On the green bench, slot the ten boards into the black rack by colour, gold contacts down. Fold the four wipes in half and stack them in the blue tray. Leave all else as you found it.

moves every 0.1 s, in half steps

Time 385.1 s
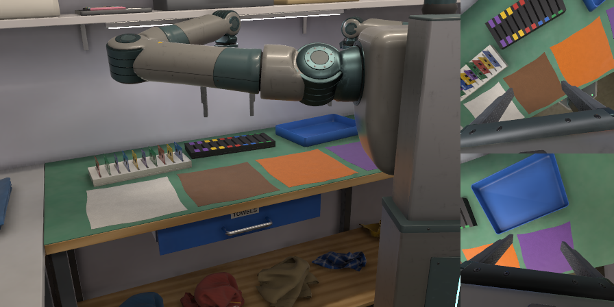C520 R605596635500600500600500496128e677538590 L496584571500600500600500496128e442530508

R502498497 L501498498
L498504496500498500500
L492512494500496500494
L481528492500492500500
L471542492500488500481
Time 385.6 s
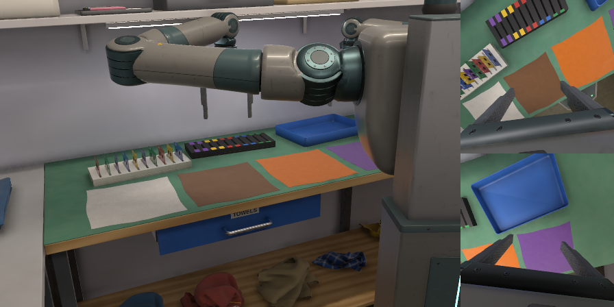C520 R605596635500600500600500496128e677538590 L495586571500600500600500498122e441532506

L457556495500484500500
L445566498502482501481
L432566511502480501500
L424560525502478501481
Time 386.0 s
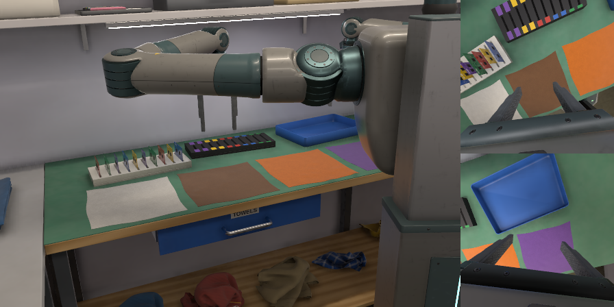C520 R605596635500600500600500496128e677538590 L488595571500600500600500506084e440538501

L419546543502476501500
L418532558502476501480
L417520567501476503500
L419512571501476503481
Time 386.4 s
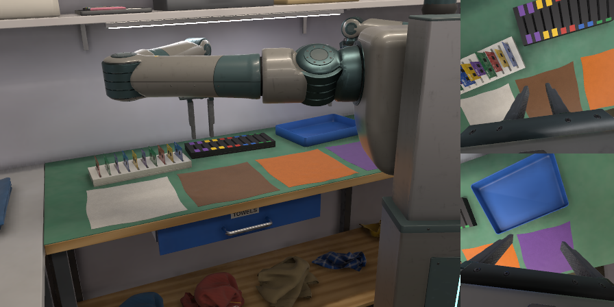C520 R605596635500600500600500496128e677538590 L473603579501600500598499521045e440539501

L421508574502476501500
L423506576502476501494
L427504571502478501500
L434502564502480501500
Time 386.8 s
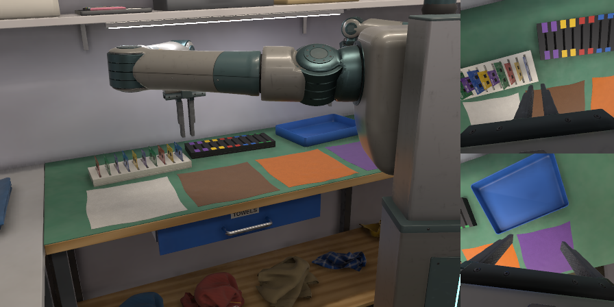C520 R605596635500600500600500496128e677538590 L460605591501600499594499534020e441535508

L447500551503484502500
L461500539503488502500
L477498526
L488498514
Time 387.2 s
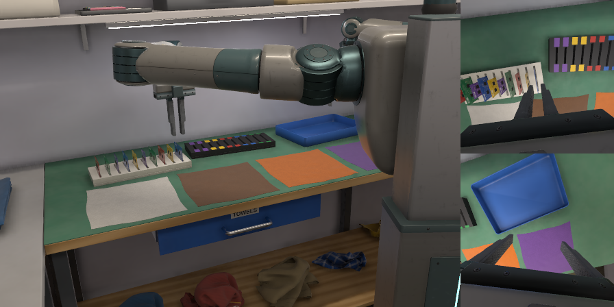C520 R605596635500600500600500496128e677538590 L452606599500600500591500541020e443533514

hold
hold
L501496498
R501498498
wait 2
L504494498
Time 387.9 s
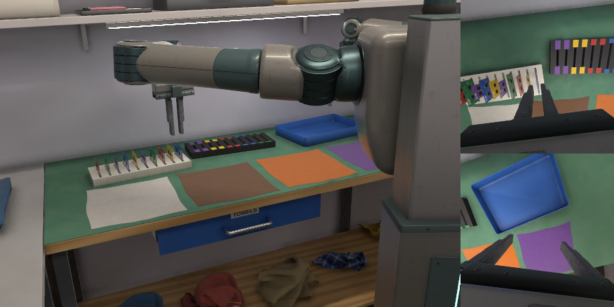C520 R605596635500600500600500496128e677538590 L452606600500600501591500541020e443533514

L505494496
hold
hold
hold
L502504497
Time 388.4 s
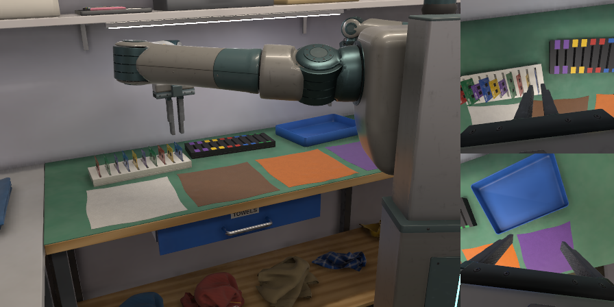C520 R605596635500600500600500496128e677538590 L452606599500600501591500541020e443533514

L502514497
L502526497
L501536498498498499500
L501542498
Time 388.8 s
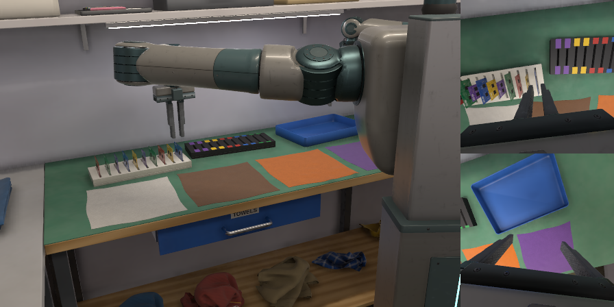C520 R605596635500600500600500496128e677538590 L452609599500600500591500541020e443534514

L501544498
L501540496
L501534496
L501526496
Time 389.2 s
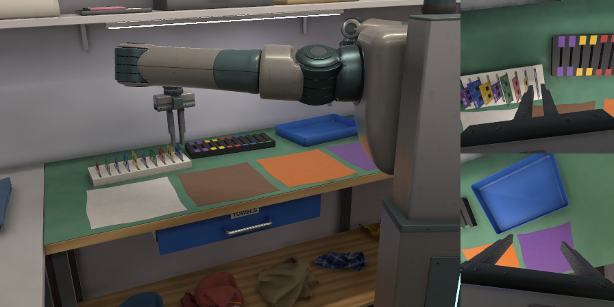C520 R605596635500600500600500496128e677538590 L452616599500600499591500542020e443535515

L502520497
hold
hold
L501498498
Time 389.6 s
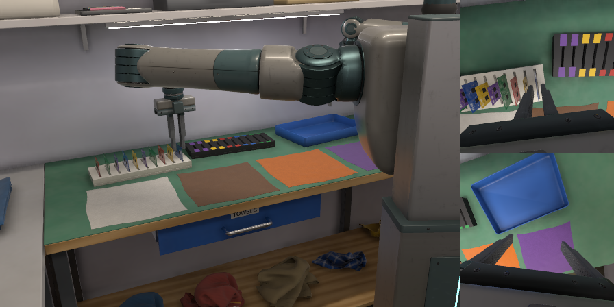C520 R605596635500600500600500496128e677538590 L452619599500600500591500542020e443536516

hold
hold
L501498498499500502480
hold
hold
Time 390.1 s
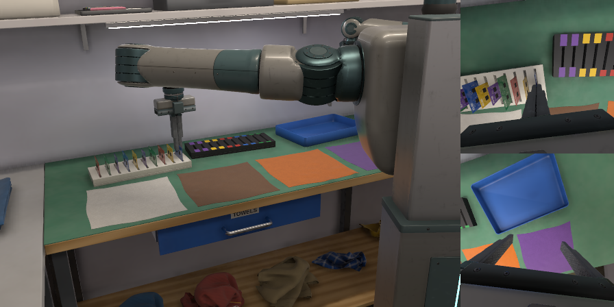C520 R605596635500600500600500496128e677538590 L452619599500600499591500542001e443536516

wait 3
L501494498
L501492498
L501486498
L502484497
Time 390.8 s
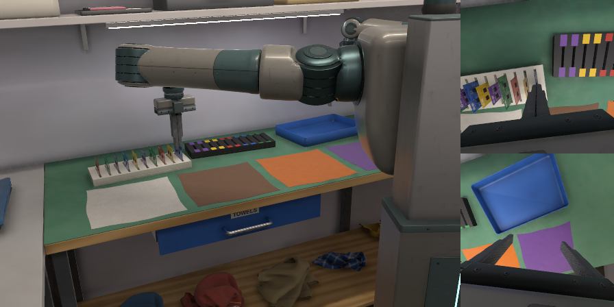C520 R605596635500600500600500496128e677538590 L452619599500600499591500542000e443536516

L504482498503500499500
L502482497
L501482498
L501482498
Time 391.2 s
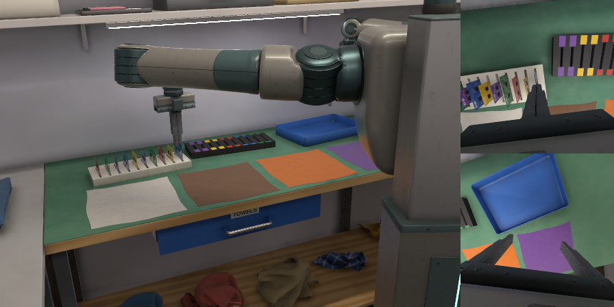C520 R605596635500600500600500496128e677538590 L452616599500600500591500542000e443536515

L503482499
L504482498
L504480498
L502480497
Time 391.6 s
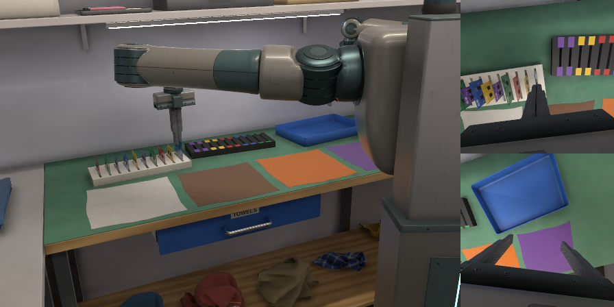C520 R605596635500600500600500496128e677538590 L452614599500600500591500542000e443535514

L501482498
hold
hold
hold
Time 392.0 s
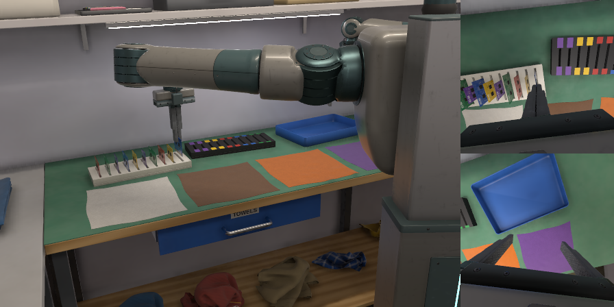C520 R605596635500600500600500496128e677538590 L452612599500600500591500542000e443535514

L504496498
L514494505
L525492513500502500500
L543490525500504500500
L558488536
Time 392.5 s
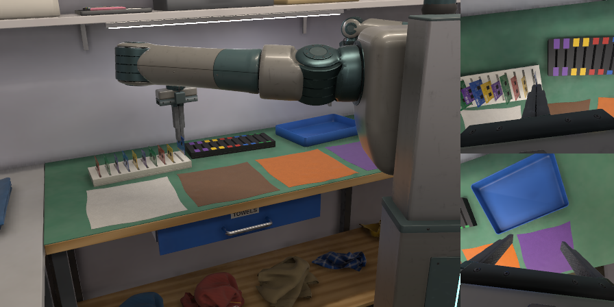C520 R605596635500600500600500496128e677538590 L455611601500600500591500541000e443534517

L577486546500506500500
L592486557500506500500
L601488561500508500500
L604492565502508501500e544472594
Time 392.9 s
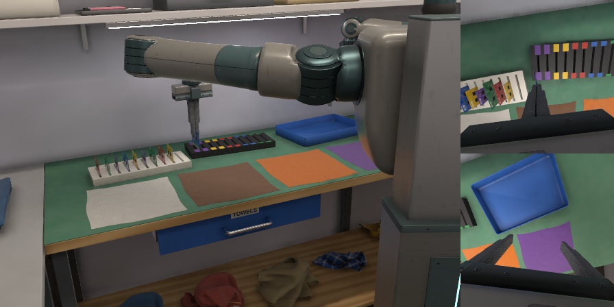C520 R605596635500600500600500496128e677538590 L468610610500600500592500538000e447531528

L606496564500508500500
L606496564500508500500
L606496564501506498500
L606496564501508498500
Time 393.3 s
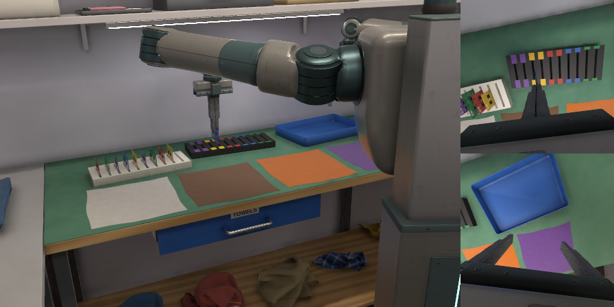C520 R605596635500600500600500496128e677537590 L485609621500600500594500534000e455527542

L606498564503508499500e567484593
L604498565502508501500e571488591
L599496561e571488583
L589498554
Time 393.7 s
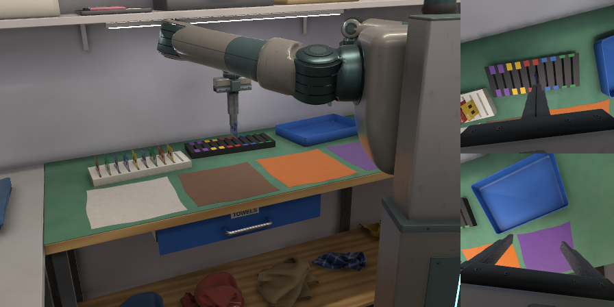C520 R605596635500600500600500496128e677537590 L501609632499600500595501530000e466525556

L574504544
L561508535
L542514524
L527518514
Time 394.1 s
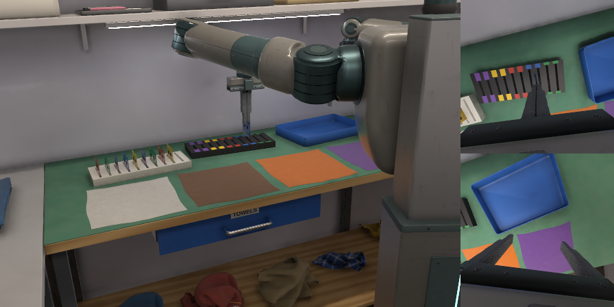C520 R605596635500600500600500496128e677537590 L512611639499600500595501530000e474525565

L514516505
hold
hold
hold
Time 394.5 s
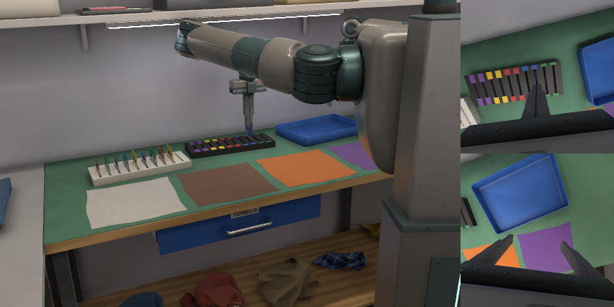C520 R605596635500600500600500496128e677537590 L514613640500600500595500530000e475526566

hold
hold
Le501524506
Le494544501
Le493560503
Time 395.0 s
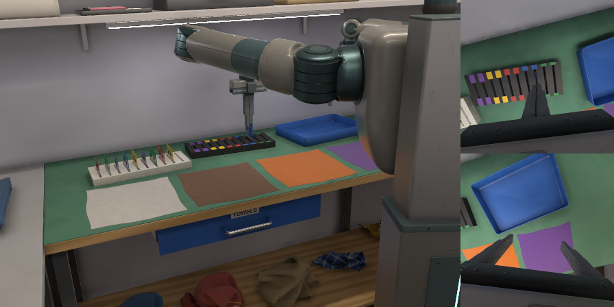C520 R605596635500600500600500496128e677537590 L514613640500600500595500530000e474529566

Le494558501
Le498560503
Le499558504
Re494504501 Le502558504
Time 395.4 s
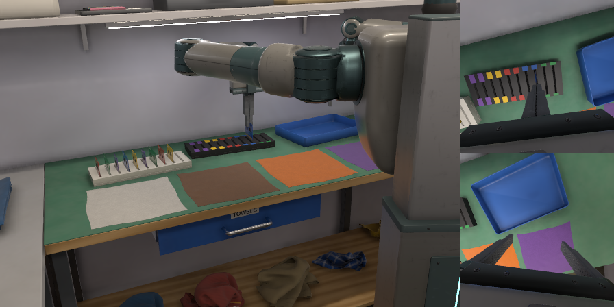C520 R605596635500600500600500496128e677537590 L514613640500600500595500530000e472538565

Le503556502
Le507558505
Le508560503
Le509552504
